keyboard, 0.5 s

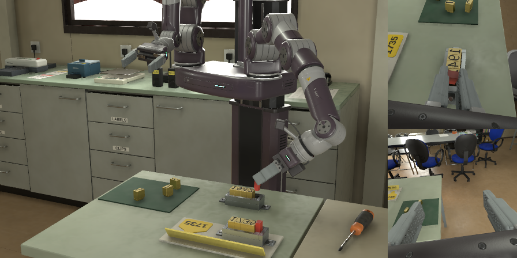R -191 252 1741, -46 29 -84, -89 -12 44, 94. L 171 499 1316, -74 63 21, 42 19 89, 17. Base. Camera 578, 0 26 96, 100 1 0

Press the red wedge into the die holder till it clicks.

L> a4 f17 w1 x17
